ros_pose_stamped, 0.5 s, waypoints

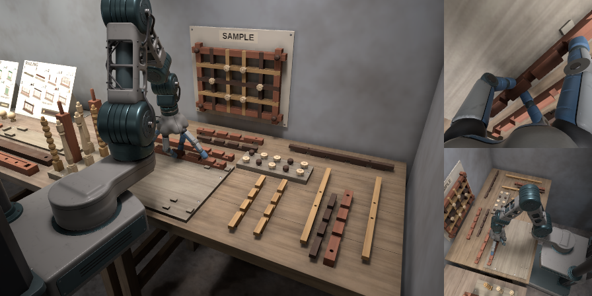R 496 112 838, 9 1 -100, 99 11 9, 17, tips 0 -18 156, 118 0 143, 0 18 157, -118 0 143. Base. Camera -240 -612 1410, 71 51 -48, 56 -82 -3
pose: {position: {x: 0.4962, y: 0.1124, z: 0.8385}, orientation: {x: 0.664, y: 0.746, z: 0.033, w: 0.031}}
gripper: {position: 0.0172}
thumb: {thumb_x: 0.0000, thumb_y: -0.0183, thumb_z: 0.1563}
index: {index_x: 0.1183, index_y: 0.0000, index_z: 0.1427}
middle: {middle_x: 0.0000, middle_y: 0.0179, middle_z: 0.1567}
ring: {ring_x: -0.1179, ring_y: 0.0000, ring_z: 0.1431}
base: {forward: 0.0000, left: 0.0000, turn_left: 0.000}

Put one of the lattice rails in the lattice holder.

pose: {position: {x: 0.4962, y: 0.1124, z: 0.8353}, orientation: {x: 0.665, y: 0.746, z: 0.033, w: 0.032}}
gripper: {position: 0.0173}
thumb: {thumb_x: 0.0000, thumb_y: -0.0206, thumb_z: 0.1565}
index: {index_x: 0.1169, index_y: 0.0000, index_z: 0.1431}
middle: {middle_x: 0.0000, middle_y: 0.0201, middle_z: 0.1568}
ring: {ring_x: -0.1165, ring_y: 0.0000, ring_z: 0.1435}
base: {forward: 0.0001, left: 0.0000, turn_left: 0.000}
